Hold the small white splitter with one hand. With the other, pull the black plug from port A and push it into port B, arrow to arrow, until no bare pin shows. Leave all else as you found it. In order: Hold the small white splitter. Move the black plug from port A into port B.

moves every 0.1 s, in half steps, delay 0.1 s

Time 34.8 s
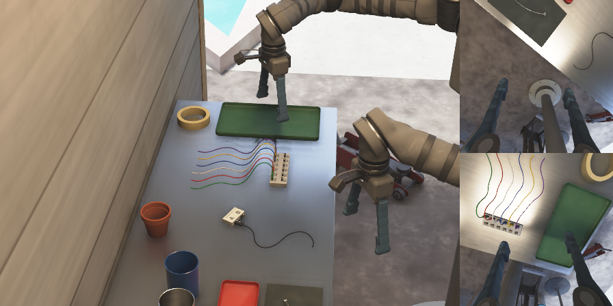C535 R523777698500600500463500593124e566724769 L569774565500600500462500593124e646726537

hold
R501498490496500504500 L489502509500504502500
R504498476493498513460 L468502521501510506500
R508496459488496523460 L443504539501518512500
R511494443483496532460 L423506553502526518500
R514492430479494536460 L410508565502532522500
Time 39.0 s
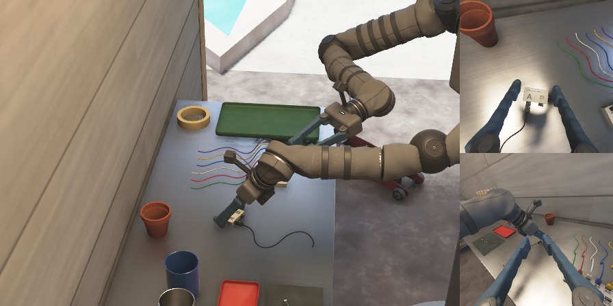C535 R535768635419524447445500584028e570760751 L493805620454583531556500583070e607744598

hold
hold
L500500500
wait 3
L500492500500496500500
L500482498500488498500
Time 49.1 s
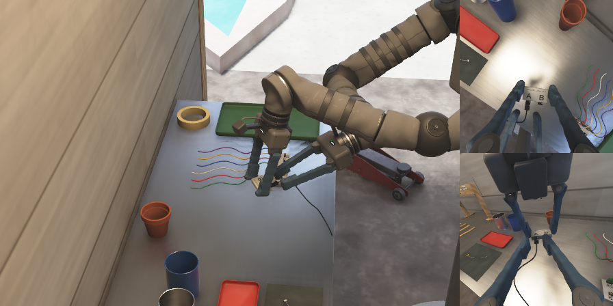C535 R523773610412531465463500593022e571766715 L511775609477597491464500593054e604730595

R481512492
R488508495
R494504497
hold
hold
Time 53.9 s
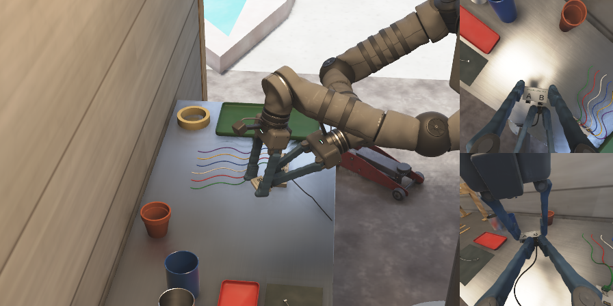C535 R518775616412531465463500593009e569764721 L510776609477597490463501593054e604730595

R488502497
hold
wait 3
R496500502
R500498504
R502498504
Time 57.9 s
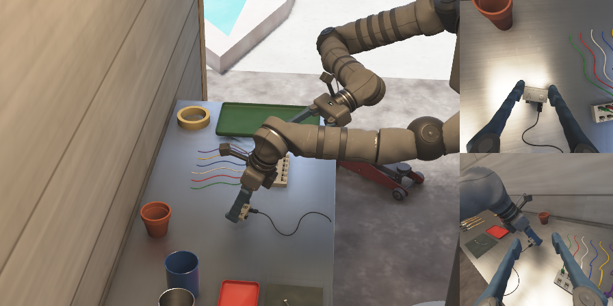C535 R528766640419531450448500585070e569756754 L499801616466592517542499591054e604737601

L498524502500518504500
L498512500500510502500
hold
L500502498
hold
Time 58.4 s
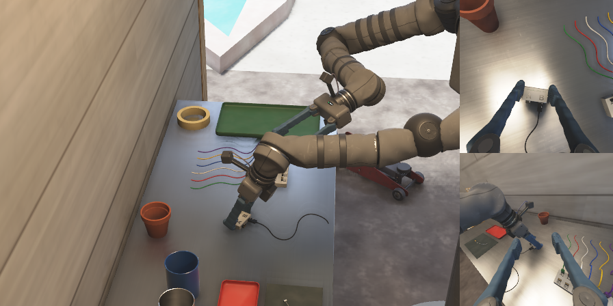C535 R528766640419531450448500585070e569756754 L498806617465591522554500584054e604737604

hold
hold
L500502500500500500531
hold
hold
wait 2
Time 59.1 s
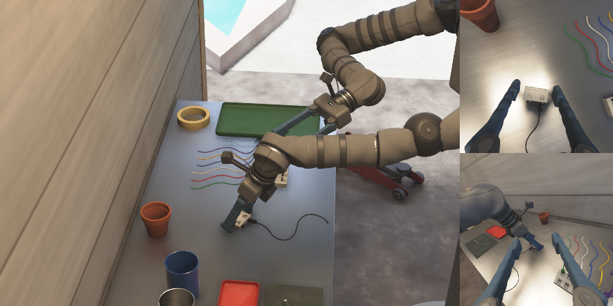C535 R528766640419531450448500585070e569756754 L498806616465591522554500584084e604736604

hold
L500496502
L502472502
L506444497
L513410491
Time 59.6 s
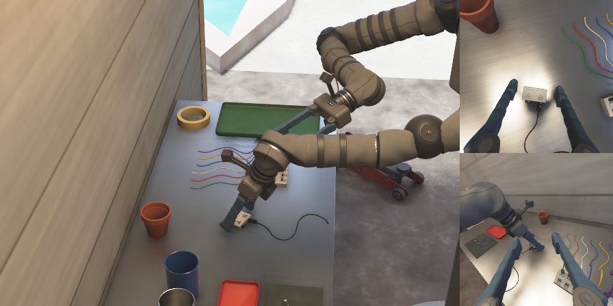C535 R528766640419531450448501585070e569756754 L498804617465591522554500584085e604737603

L521392488e516496430
L525390488
L525404488
L517436492
hold
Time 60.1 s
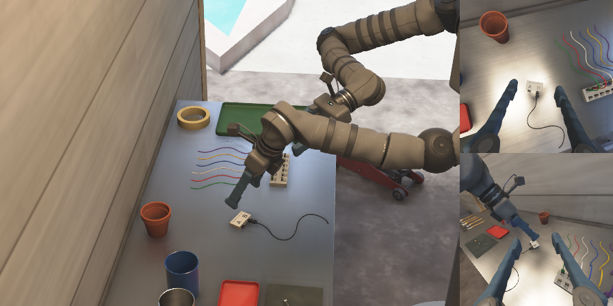C535 R528766640419531450448501585070e569756754 L502784614465591522554501584085e607738590

hold
hold
L500498500
hold
hold
L518512504500508500471
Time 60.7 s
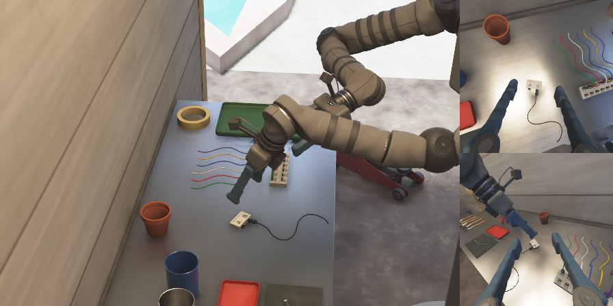C535 R528766640419531450448500585070e569756754 L503781614465591522554500584085e607736589

L537526511500516500500
L562542516500524500500
L576552523500530500500
L587560526500534498500
L589566526500538498500
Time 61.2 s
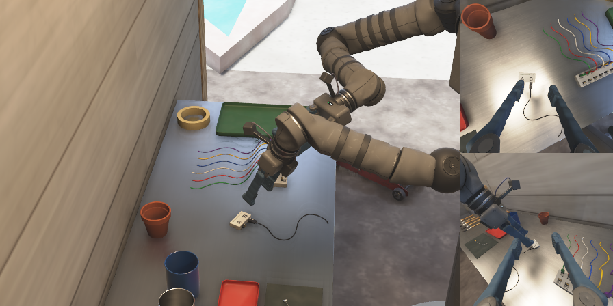C535 R528766640419531450448501585070e569756754 L513788617468591526565501576056e612745582

L585570524500538498500
L578574523502538498500
L564568516502532498500
L545556512502524498500
L527538508500516498500
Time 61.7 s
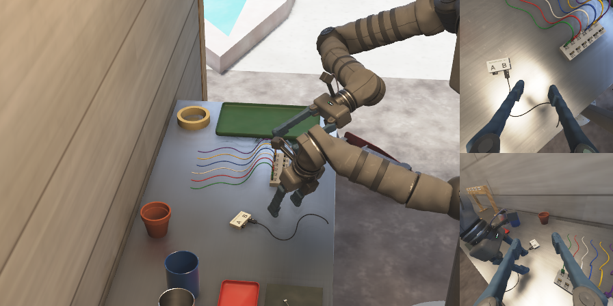C535 R528766640419531450448501585070e569756754 L529802621476591533582501558056e622759575

L514522503
L509512489
L507506471500502500500
L510502451
L512500437
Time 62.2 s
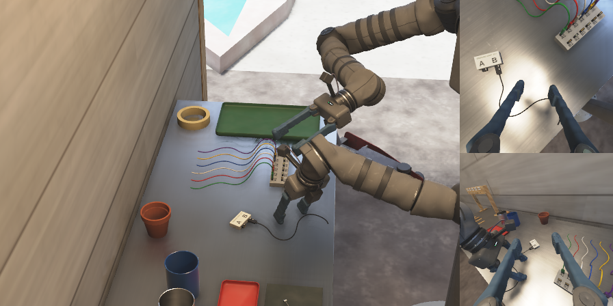C535 R528766640419531450448501585070e569756754 L532806619478591534585500553056e625762574

L514500430
L514500430
L511500445
L508500457
L506500475
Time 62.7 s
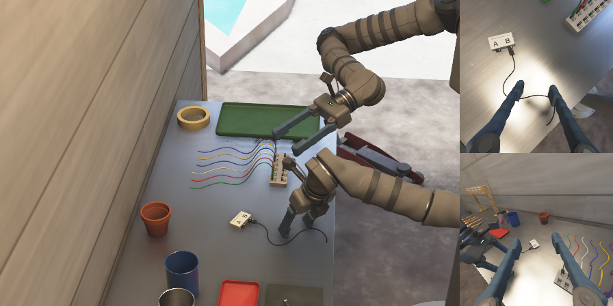C535 R528766640419531450448500585070e569756754 L534806606478591534585500553056e629761567

hold
hold
hold
hold
L500478500
L498456498500500500529
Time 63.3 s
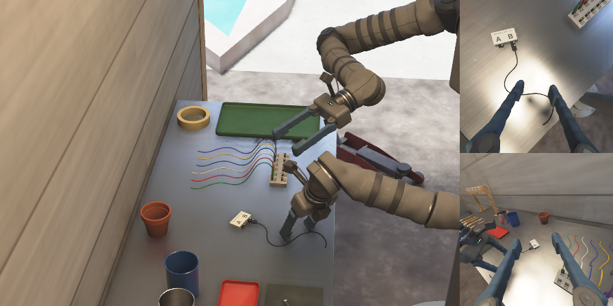C535 R528766640419531450448500585070e569756754 L535806604478591534585500553056e630761566

L495430494
L493414491
L491406487
L490404483
L491412485
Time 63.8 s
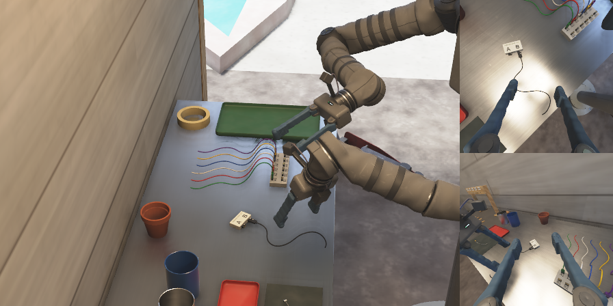C535 R528766640419531450448500585070e569756754 L534790602478591534585501553085e627754563

L491424487
L493450493
L498474496
hold
hold
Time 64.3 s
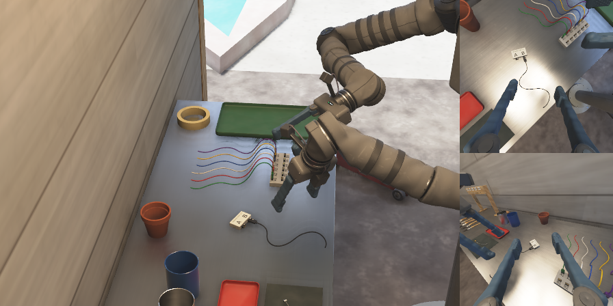C535 R528766640419531450448500585070e569756754 L532779600478591534585500553085e624746562

hold
hold
hold
hold
hold
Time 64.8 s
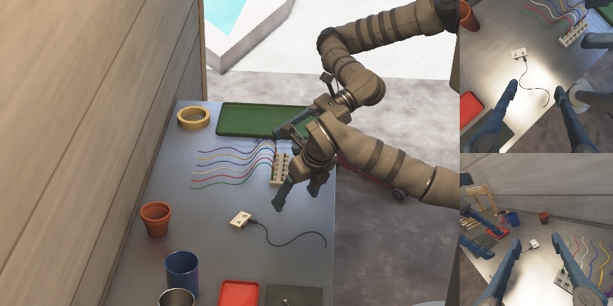C535 R528766640419531450448500585070e569756754 L533778600478591534585500553085e624745562

hold
hold
hold
hold
hold
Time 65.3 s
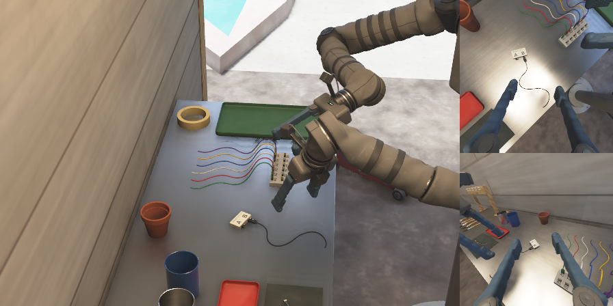C535 R528766640419531450448500585070e569756754 L533778600478591534585500553085e624745562

done
